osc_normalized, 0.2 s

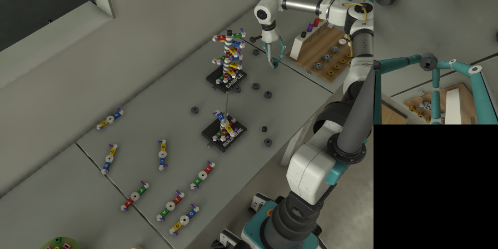R 498 -501 811, -27 -13 -95, 43 -90 0, 20, tips 0 -36 200, 6 4 200, -5 4 200. Base. Camera -15 508 1936, 42 -35 -84, -70 -71 -6

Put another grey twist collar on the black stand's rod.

[-0.141, 0.185, 0.213, 0.000, 0.000, 0.000, 0.93, 0.000, 0.000, 0.000, 0.000, 0.000, 0.000, 0.000, 0.000, 0.000, 0.000, 0.000, 0.000]
